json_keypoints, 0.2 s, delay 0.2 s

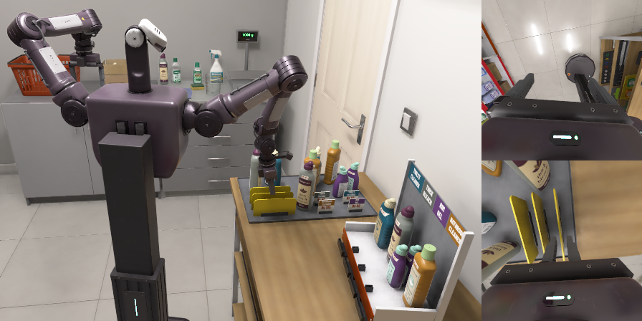R 237 -452 131, 4 -20 -98, -98 -20 0, 19. L 414 358 477, 0 0 -100, 0 -100 0, 110. Base. Camera -1140 -447 959, 89 8 -45, 11 -99 3
{"right": {"points": [232.4, -428.3, 248.9, 256.5, -447.7, 131.3, 218.1, -455.8, 131.3]}, "left": {"points": [414.3, 358.0, 597.3, 414.0, 292.9, 477.4, 414.0, 422.9, 477.2]}, "base": [0.0, 0.0, 0.000]}

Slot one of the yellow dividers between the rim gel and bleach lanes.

{"right": {"points": [230.5, -421.6, 244.8, 255.7, -440.9, 127.5, 217.7, -450.4, 127.4]}, "left": {"points": [414.3, 357.7, 597.4, 414.0, 292.6, 477.5, 414.0, 422.6, 477.3]}, "base": [-0.1, -0.3, 0.000]}
